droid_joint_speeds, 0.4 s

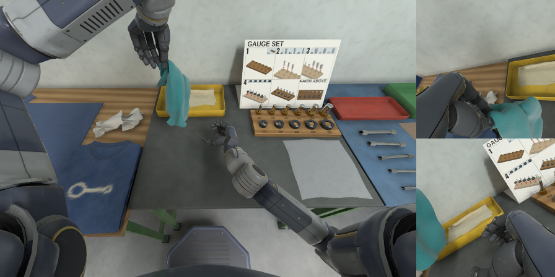R joints 72 24 -118 122 -26 -53 123, 459 -3 125, 50 76 -40, 84 -54 2, 49, tips 15 15 124, 21 79 125, 4 80 125, -13 79 121, -27 82 110. L joints 23 111 -70 82 69 -115 86, 530 124 348, 0 0 -100, -82 -58 0, 0, tips 12 -35 125, 17 -49 125, 5 -49 126, -12 -47 122, -28 -49 110. Torso joints 571. Base. Head 0 54. Camera 106 0 582, 58 0 -81, 0 -100 0

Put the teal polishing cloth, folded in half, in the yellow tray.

[0.02, -0.17, -0.09, -0.13, -0.30, 0.06, 0.22, 0.48, 0.000, 0.000, 0.000, 0.000, 0.000, 0.000, 0.000, 0.000, 0.000, 0.000, 0.000, 0.000, 0.000, 0.000, 0.000, -0.01, -0.01, 0.03, 0.00, -0.02, -0.03, -0.01, 1.00, 0.000, 0.000, 0.000, 0.000, 0.000, 0.000, 0.000, 0.000, 0.000, 0.000, 0.000, 0.000, 0.000, 0.000, 0.000, 0.000, 0.000, 0.000, 0.000, 0.00, 0.00]
